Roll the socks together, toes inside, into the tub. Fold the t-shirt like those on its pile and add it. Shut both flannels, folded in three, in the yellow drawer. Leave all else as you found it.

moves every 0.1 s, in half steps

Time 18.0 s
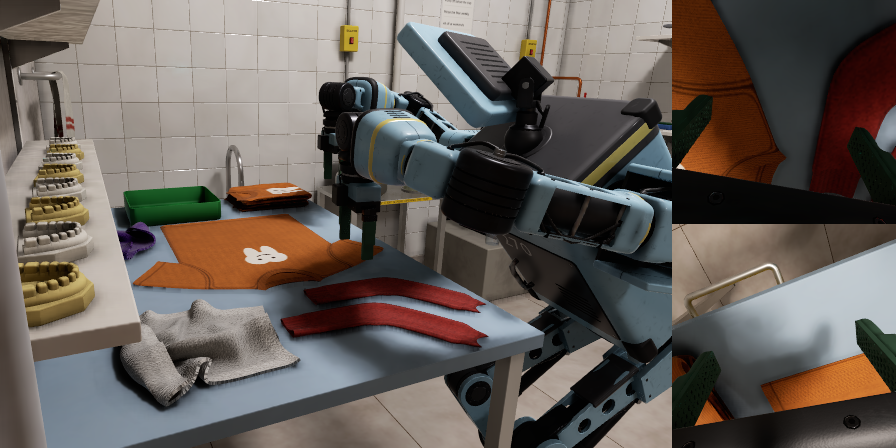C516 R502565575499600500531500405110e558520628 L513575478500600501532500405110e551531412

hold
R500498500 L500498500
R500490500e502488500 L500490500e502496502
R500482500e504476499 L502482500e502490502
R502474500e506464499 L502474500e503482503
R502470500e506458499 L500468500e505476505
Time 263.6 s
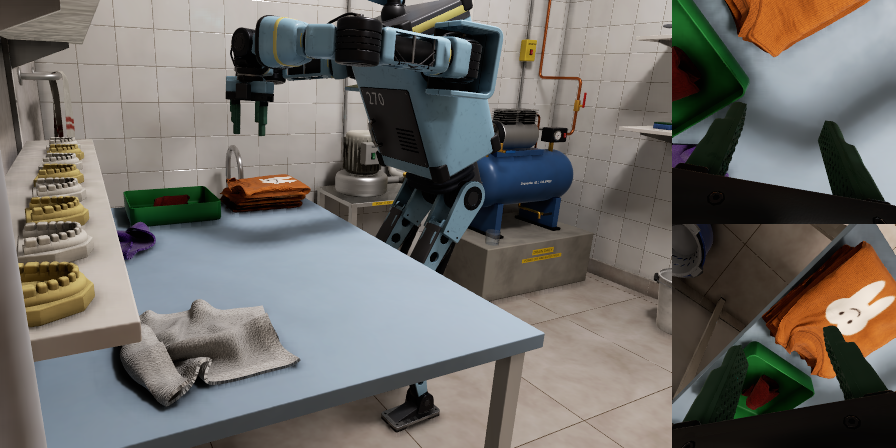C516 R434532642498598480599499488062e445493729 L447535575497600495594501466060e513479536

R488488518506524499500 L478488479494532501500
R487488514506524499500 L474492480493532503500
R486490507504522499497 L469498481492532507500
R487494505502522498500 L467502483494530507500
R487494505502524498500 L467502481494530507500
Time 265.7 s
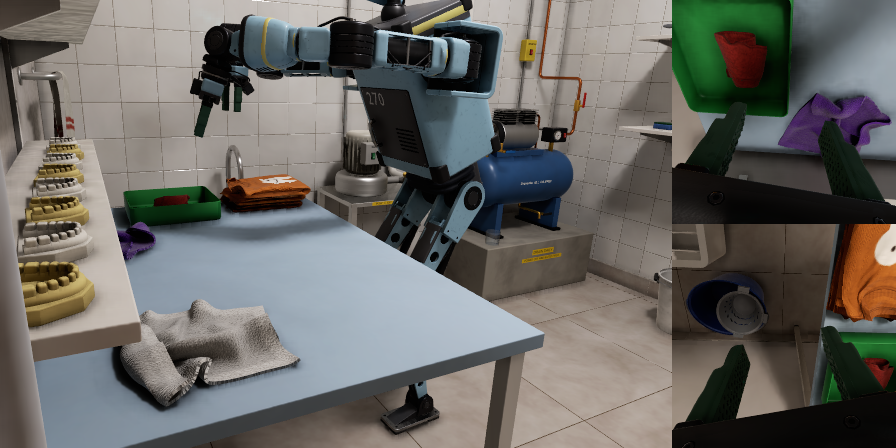C516 R422526648494600494567500426059e443489725 L419534560470595492526500403060e509481540

B502502500
B508509500
B516517500
B522524500
B526528501
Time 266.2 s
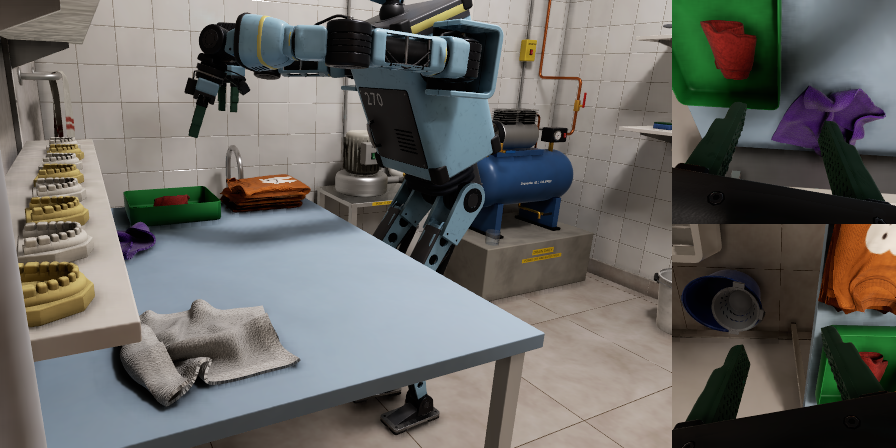C516 R420526640494600494567500426059e441489717 L417534552470595492526500403060e507481532

B526529501
B523525501
B517518500
B509509500
hold
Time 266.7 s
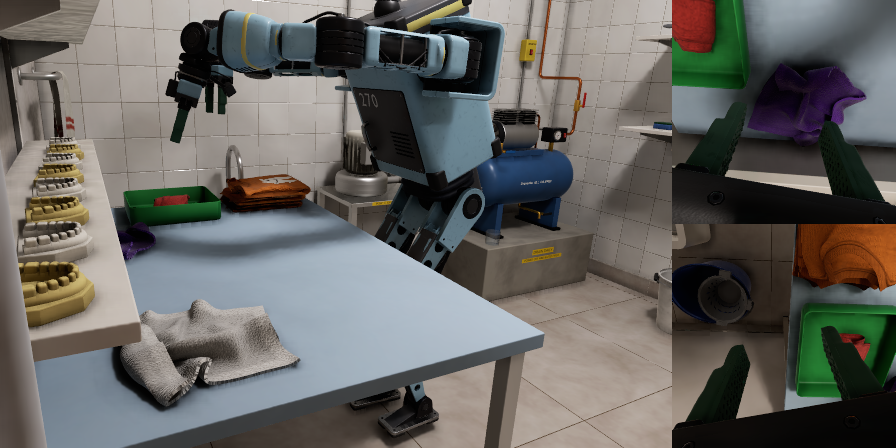C516 R415526624494600495567500426059e436489701 L413535535470595492526500403060e503481517

hold
hold
hold
hold
hold
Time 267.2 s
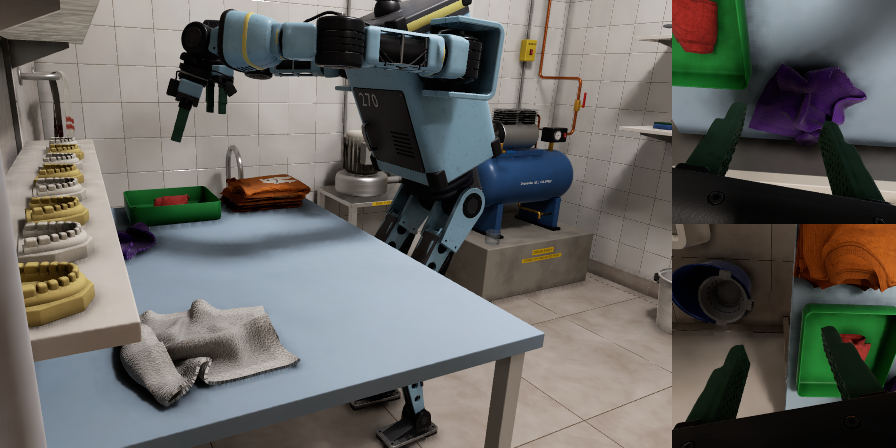C516 R415526625494600494567500426059e436489702 L413534536470595492526500403060e503481517

hold
R500502500 L500502500
R500514500e497530495 L500516500e498516498
R500534500500500498500e494564491 L500536500500500498500e496538491
R500550500e490584488 L502552500e493554486
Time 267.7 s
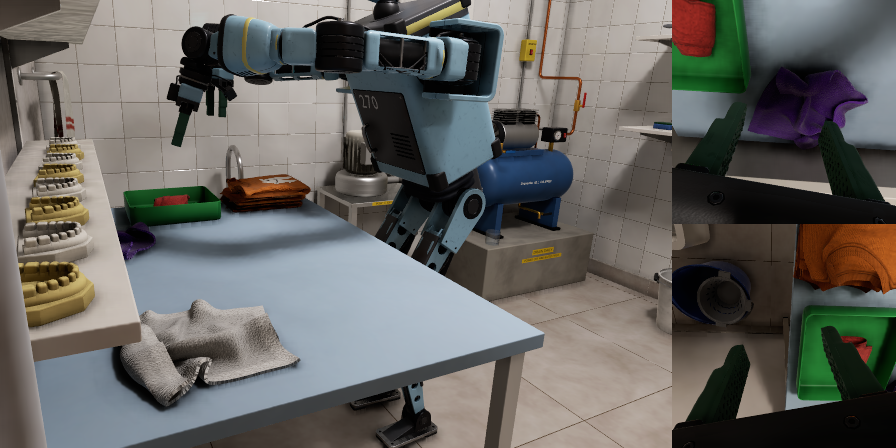C516 R416530625495600495567499426059e436495701 L413538536471595492526500403060e502485517

R500552500e492588488 L500554500e495558485
R500548500e494578489 L500546500e497552487
R500542500502500500500e494568491 L500542500e496546489
R500540500e494564491 L500540500e496546491
R500540500e496562491 L500538500e496546491
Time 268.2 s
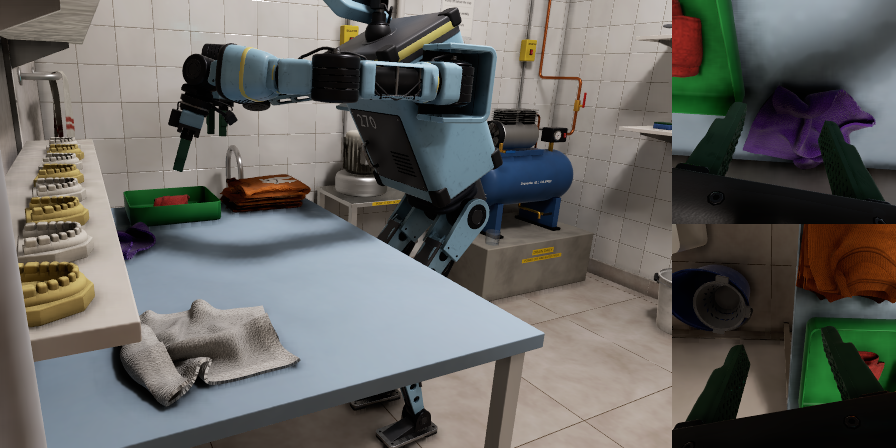C516 R416543625495600495567500426059e434516698 L413552536471595492526500403060e501499513

R500538500e497560493 L500536500e498544491
R500536500500500502500e498560491 L498532500e497540493
R500528500e496556491 L498526500e497536493
R500518500e494544489 L500516500500500502500e499528494
R500504500e498522491 L500504500e501514494
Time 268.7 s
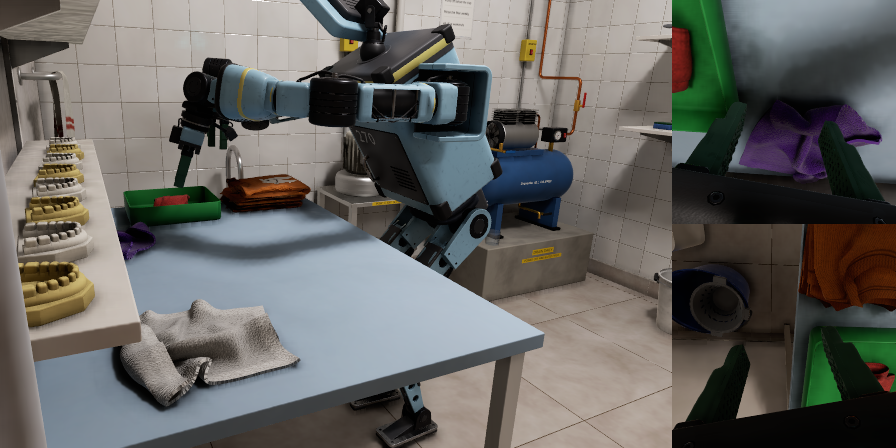C516 R416551625494600495567500426059e433531696 L413560536471595492526500403060e501510511

hold
R500500500 L500500500
hold
hold
B500501500
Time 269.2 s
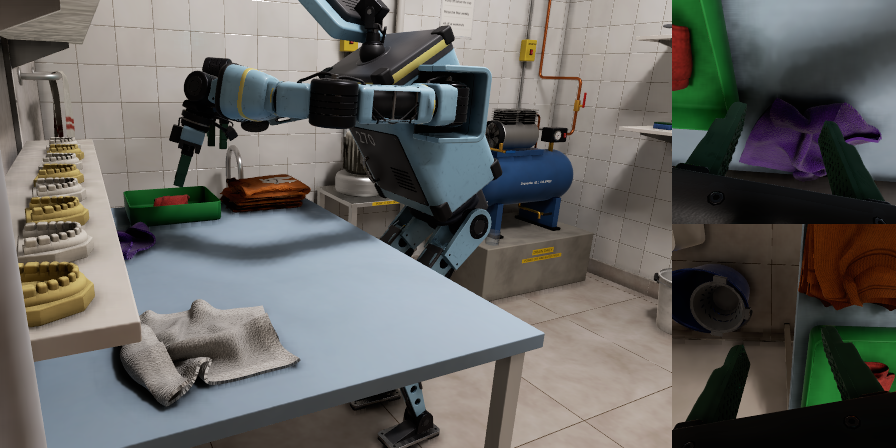C516 R415551625494600495567500426059e433531695 L413559536470595492526500403060e501510511

B500507500
B500515501
B501522501
B501527501
B501531501
